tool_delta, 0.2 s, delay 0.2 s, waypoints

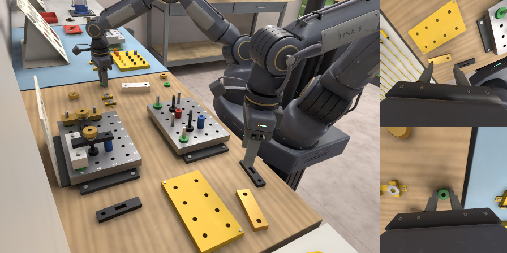R -319 525 1030, 0 100 0, -55 0 84, 29. L 155 367 445, 0 100 0, 11 0 99, 50. Base. Camera 540, 5 57 82, 100 -8 0

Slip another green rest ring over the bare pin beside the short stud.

R500500485500500500471 L500499500500501500500 B501500500
